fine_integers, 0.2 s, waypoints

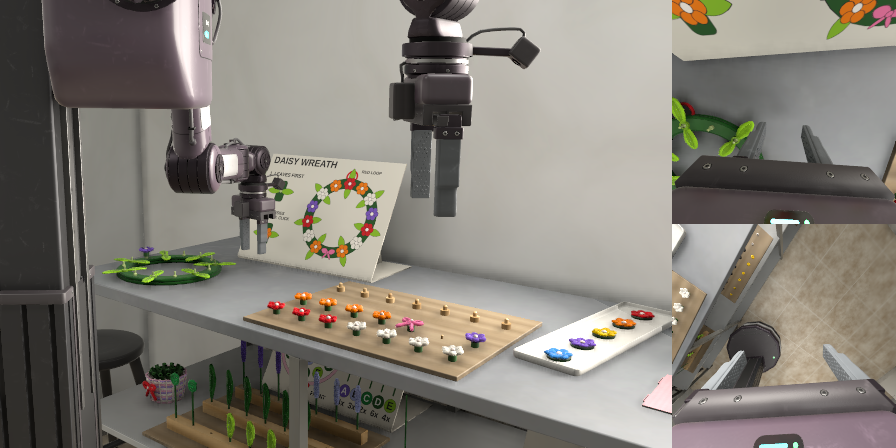R 393 -327 331, 0 0 -100, 0 -100 0, 110. L 175 619 68, 0 0 -100, 66 -75 0, 50. Base. Camera 236 -1038 434, 8 98 -18, 100 -8 1
39302,-32747,33093,31415,-7,-28,11000,17470,61881,6828,-29388,-11021,42,5018,0,0,0

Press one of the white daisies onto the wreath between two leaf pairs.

39286,-32755,33090,31418,-5,-7,11000,21779,58615,6880,-29050,-11921,-10,5018,0,9,3
